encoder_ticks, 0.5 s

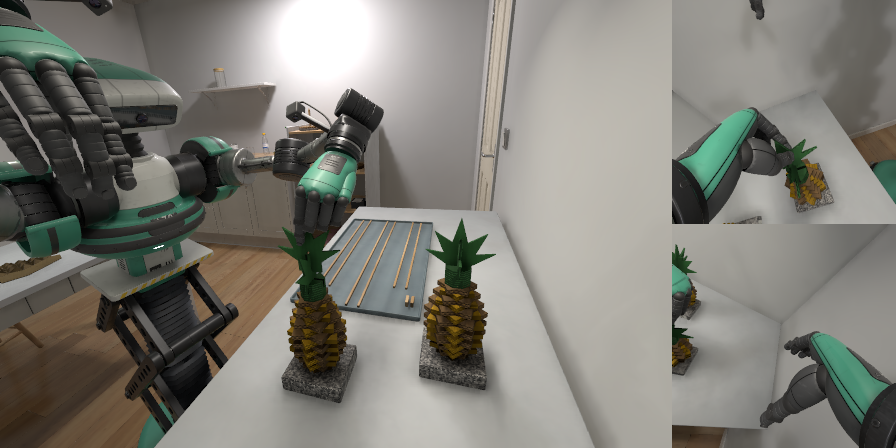R joints 120 47 -69 83 -101 99 -147, 548 -249 429, 0 0 -100, 100 0 0, 96, tips 15 -12 123, 21 106 124, 4 106 125, -13 107 122, -28 104 102. L joints 100 11 -62 44 108 -87 -27, 583 -14 284, -28 -15 -95, -34 94 -5, 0, tips 16 -40 124, 17 -54 126, 7 -45 63, -10 -43 56, -22 -42 51. Torso joints 252. Base. Camera 887 -351 468, -54 76 -35, 83 56 -7
3409,2588,1259,2997,900,3171,379,96,15,-12,123,21,106,124,4,106,125,-13,107,122,-28,104,102,3180,2174,1339,2554,3276,1054,1737,0,16,-40,124,17,-54,126,7,-45,63,-10,-43,56,-22,-42,51,252,0,0,2048

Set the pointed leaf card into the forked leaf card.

3408,2588,1260,2997,901,3171,379,96,15,-12,123,21,106,124,4,106,125,-13,107,122,-28,104,102,3177,2177,1339,2559,3275,1054,1742,0,19,-51,120,18,-44,122,7,-44,63,-10,-43,56,-21,-41,51,252,0,0,2048
